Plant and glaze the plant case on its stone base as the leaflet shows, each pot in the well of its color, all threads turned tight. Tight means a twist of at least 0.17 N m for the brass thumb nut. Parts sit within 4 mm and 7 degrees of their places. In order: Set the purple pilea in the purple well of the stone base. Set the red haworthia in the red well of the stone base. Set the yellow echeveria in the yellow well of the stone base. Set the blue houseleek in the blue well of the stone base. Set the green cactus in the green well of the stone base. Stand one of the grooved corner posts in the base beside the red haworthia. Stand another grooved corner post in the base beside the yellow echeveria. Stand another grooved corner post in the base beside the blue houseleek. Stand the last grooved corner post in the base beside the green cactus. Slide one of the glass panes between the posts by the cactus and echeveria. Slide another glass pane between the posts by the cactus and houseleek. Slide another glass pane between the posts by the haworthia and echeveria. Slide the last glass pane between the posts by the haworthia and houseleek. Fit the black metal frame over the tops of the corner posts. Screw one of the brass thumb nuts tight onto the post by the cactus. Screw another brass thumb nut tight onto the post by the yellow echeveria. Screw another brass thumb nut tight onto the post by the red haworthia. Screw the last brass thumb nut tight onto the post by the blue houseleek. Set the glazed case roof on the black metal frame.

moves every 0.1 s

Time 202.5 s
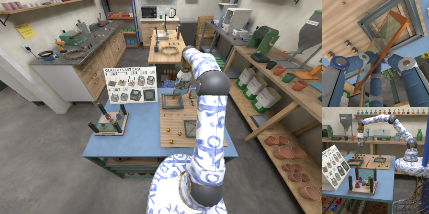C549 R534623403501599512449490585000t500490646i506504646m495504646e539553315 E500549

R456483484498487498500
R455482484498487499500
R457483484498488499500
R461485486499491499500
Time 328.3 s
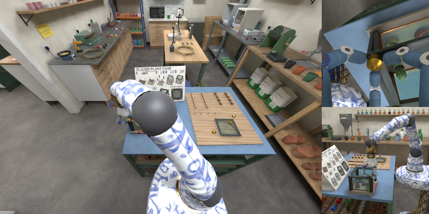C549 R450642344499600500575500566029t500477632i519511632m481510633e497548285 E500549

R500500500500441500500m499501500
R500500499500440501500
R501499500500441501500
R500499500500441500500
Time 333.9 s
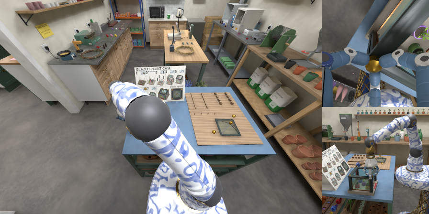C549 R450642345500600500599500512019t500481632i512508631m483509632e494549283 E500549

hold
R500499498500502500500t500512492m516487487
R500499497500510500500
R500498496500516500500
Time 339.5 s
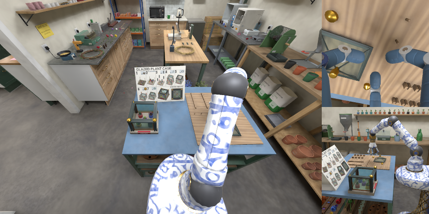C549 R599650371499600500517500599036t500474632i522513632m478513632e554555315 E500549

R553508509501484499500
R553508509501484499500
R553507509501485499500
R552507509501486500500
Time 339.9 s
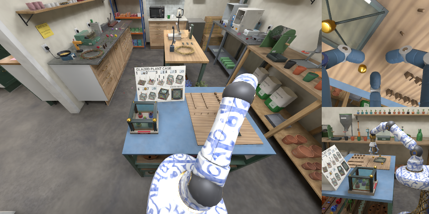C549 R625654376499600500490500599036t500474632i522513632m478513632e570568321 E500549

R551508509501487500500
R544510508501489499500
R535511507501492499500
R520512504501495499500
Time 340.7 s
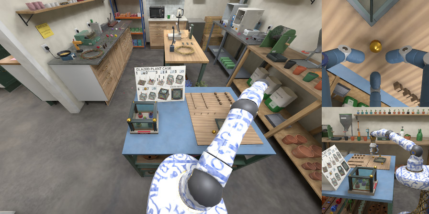C549 R646662380500600500472500596036t500474632i522513632m478513632e588590323 E500549

R500500500
R500501500
R499508500
R498516499
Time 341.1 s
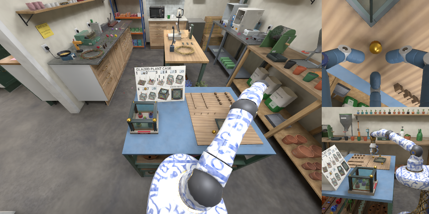C549 R646664379500600500472500596036t500474632i522513632m478513632e588590323 E500549

R498524499
R499527500
R500524500
R500516500
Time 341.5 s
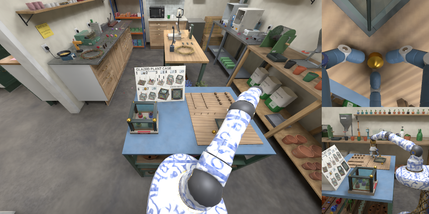C549 R645675379500600500472500596036t500474632i522513632m478513632e588593324 E500549

R500508500
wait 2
Rt500503500i498499500m502499500
Rt500505500i496498500m504498500
Rt500505500
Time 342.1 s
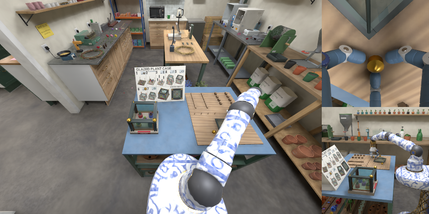C549 R646676379500600500472500596032t500476632i521512632m479512632e588594324 E500549

Rt500504500i496498500m504498500
Rt500503500i496498500m504498500
Rt500503500i496498500m504498500
Rt500503500i496498500m504498500
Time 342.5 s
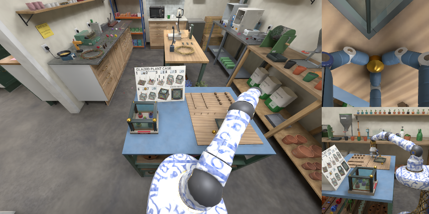C549 R646676379500600500472500596024t500480632i517510633m483510632e588594324 E500549

Rt500503500i500499500m499500500
Rt500501499i497498498m503498498
Rt500503497i494496495m506496495
R499499500t500505496i490495494m510494494
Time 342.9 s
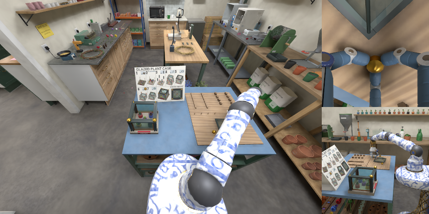C549 R645676379500600500472500596020t500482632i515508632m484509631e588594324 E500549

R500493500i491495495m509495495
R499487500500499500500i492496495
R491483500500497500500
R481481500500494500500e483474502
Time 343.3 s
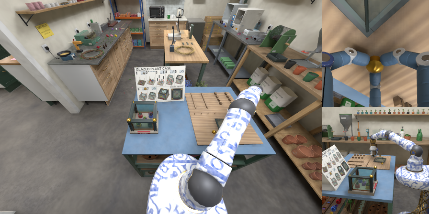C549 R643670379500600501469499595019t500482632i515508632m485508632e587590324 E500549

R466482501500490500500
R454486502500487500500
R447487502499485500500
R446487502499484501500
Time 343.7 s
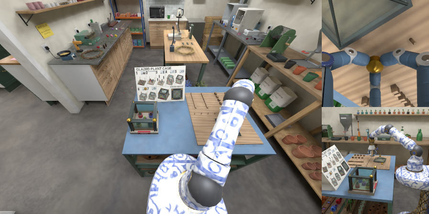C549 R623664380500600501451500587019t500482632i515508632m485508632e574574323 E500549

R446487502499483501500
R447487502500481501500
R446487502500480500500
R447487501499480500500
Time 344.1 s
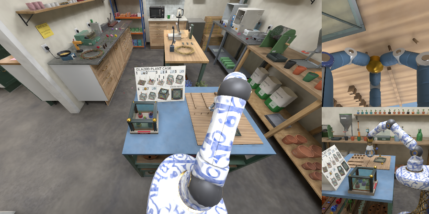C549 R603660381500600501431499572019t500482632i515508632m485508632e561561319 E500549

R447487502499479501500e474482491
R447487502500478501500
R447488502500478500500
R447488502500478500500
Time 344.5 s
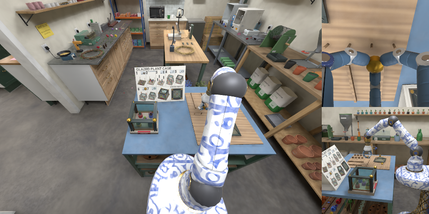C549 R577654381500600501410500543019t500482632i515508632m485508632e551554315 E500549

R447487502499477501500
R447487502499477501500
R447487502500477500500
R447488502500476500500
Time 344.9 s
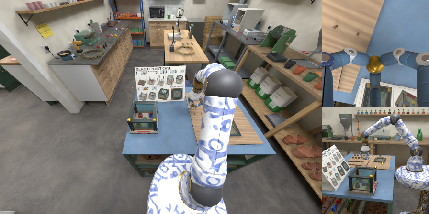C549 R554648382500600501400500509019t500482632i515508632m485508632e543549310 E500549

R447487502500476501500
R447488502500476501500
R447488502500477501500
R447487502500477500500
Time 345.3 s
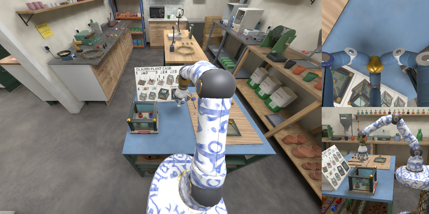C549 R531643383500600500403500474019t500482632i515508632m485508632e537547308 E500549

R447487502500477500500
R447488502500477501500i492497496m508496495
R447488502500477501500e482504504
R447487503500478501500
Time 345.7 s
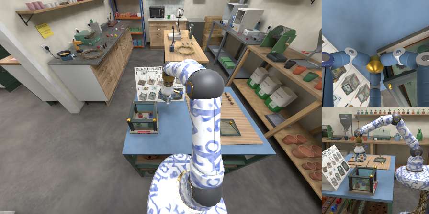C549 R510638383500600500416500446019t500482632i515508632m485508632e530548308 E500549

R447488502500479501500
R448488502500479500500
R447487502501480500500
R446488503501481501500
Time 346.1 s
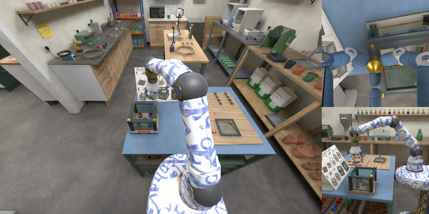C549 R484632384500600500440500420019t500482632i515508632m484508632e522552312 E500549

R447489503500482501500
R448490503500483501500
R447493502500484500500
R449498502500485500500
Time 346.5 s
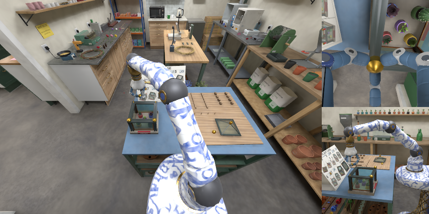C549 R461629385500600500462500408019t500482632i515508632m485508632e511562318 E500549

R458508502500488501500
R469515502501491501500
R484516501501494501500
R494515500501497501500
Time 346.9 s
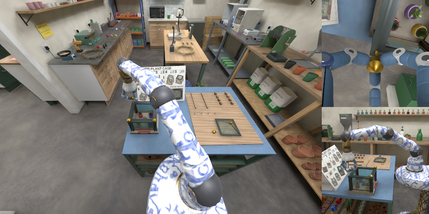C549 R450635385499600500474500404019t500482632i515508632m484508632e502572321 E500549

R499509500
R500502500500499500500
hold
hold
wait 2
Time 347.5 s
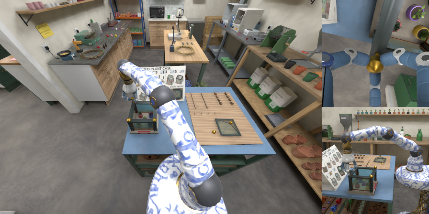C549 R450636385499600500475500403019t500482632i515508632m484508632e502572322 E500549

R500500500
R501502500
R501504499
R501505498
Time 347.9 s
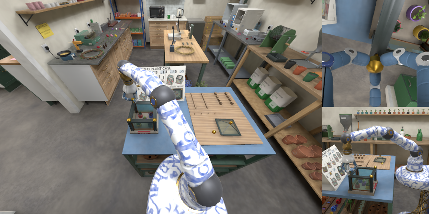C549 R450637385499600500475500403019t500482632i515508632m484508632e502572321 E500549

R501505498
R501505500
R500505500
R500505500
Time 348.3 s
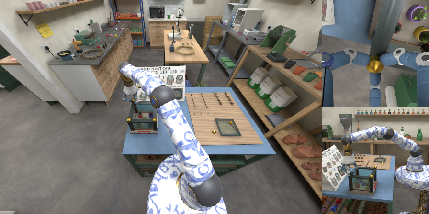C549 R450640384499600500475500403019t500482632i515508632m485508632e502572321 E500549

R500505500
R500499500
R500499500
hold
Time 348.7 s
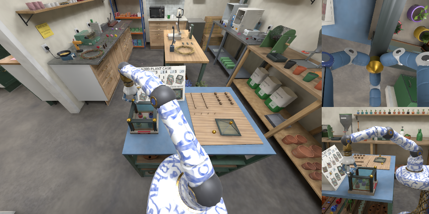C549 R450640384499600500475500403019t500482632i515508632m484508631e502572321 E500549

hold
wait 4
R501500499
hold
R501501499
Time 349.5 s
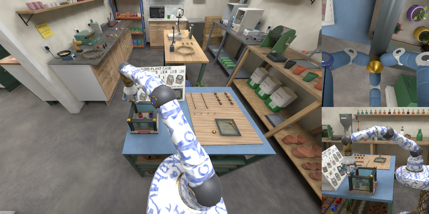C549 R450640384499600500475500403019t500482632i515508632m484508631e503571321 E500549

R500501500
R500501501
R500500501
hold
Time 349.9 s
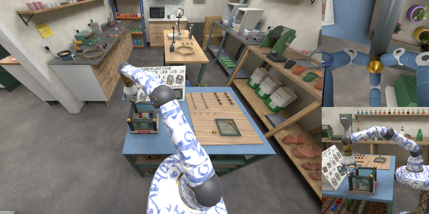C549 R450640384499600500475500403019t500482631i515508632m485509631e502572322 E500549

R499501500
hold
R500500500
R501499500
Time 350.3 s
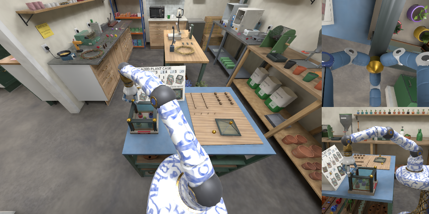C549 R450641384499600500475500403019t500482631i515508632m484509631e502572321 E500549

hold
hold
R501501500
R501503500
R501504500
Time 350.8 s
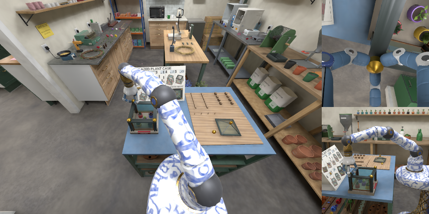C549 R450641384499600500475500403019t500482631i514508632m484509631e503571321 E500549

R500504500
hold
hold
R501500501500525500500
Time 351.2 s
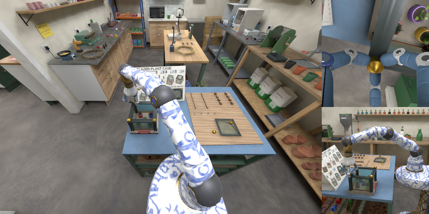C549 R450642384499600500475500403019t500483631i514509632m484509632e502572322 E500549

R500500501500549500500t500506497i490495493m512495493
R500500500500559500500i489494492m512494492
R500500500500560500500t500506496
R500500500500560500500
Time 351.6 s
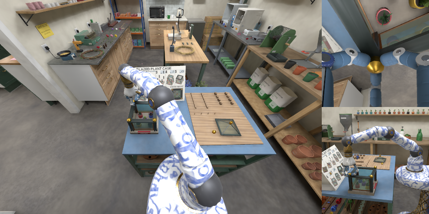C549 R450642384499600501413499450019t500483631i515508632m485510631e500571320 E500549

R501500501499560500500i488495492
R501499501499559500500
R501499501499559500500
R501500501500559500500
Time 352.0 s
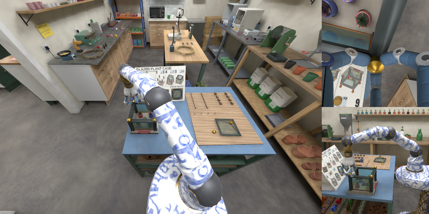C549 R450642384499600500406499535019t500483631i515508632m485510631e498571318 E500549

R501500501500560500500
R501499501500559500500
R501499501499559500500
R502500501499560500500
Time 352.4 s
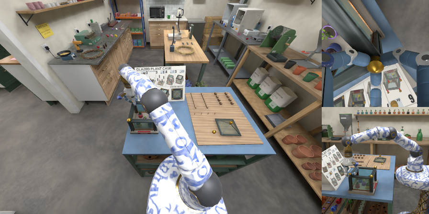C549 R450642384499600500468499595019t500483631i515508632m485510631e495571316 E500549

R502500501500560500500
R502499500500559500500t500506497i487497492m511493493
R502499500500559500500
R502500500500560500500
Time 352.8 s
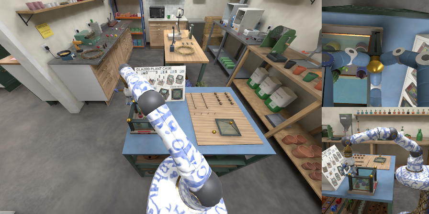C549 R450642384499600500553500585019t500482631i515507632m485509631e492572314 E500549

R502500500500560500500
R502500500499560500500e491504495
R502500500499559500500
R501500500500559500500
